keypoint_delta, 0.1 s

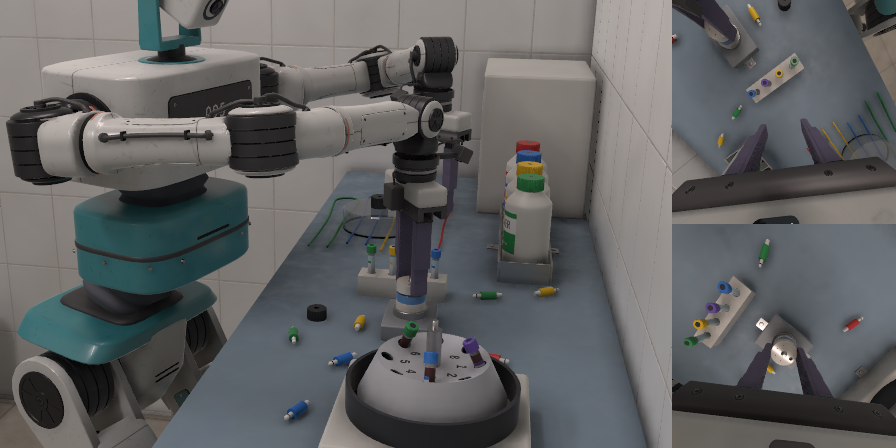R 121 509 1291, 0 100 0, 33 0 -94, 45. L 168 447 1510, 0 100 0, -78 0 62, 62. Base. Camera 589, 0 31 95, 100 -1 0

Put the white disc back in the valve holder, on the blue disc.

R500504500503499491497499509 L500500500500500500500500500 B500500500
